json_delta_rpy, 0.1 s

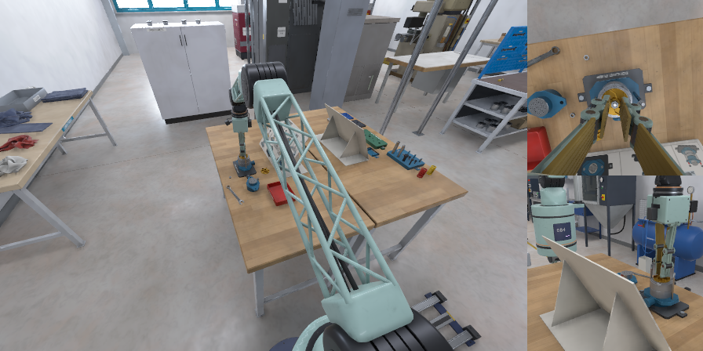R 1081 -48 135, 0 0 -100, 96 -28 0, 20. Camera 59 182 858, 70 -25 -66, -34 -94 0

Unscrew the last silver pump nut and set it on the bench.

{"arm": {"grip": 0.05}}
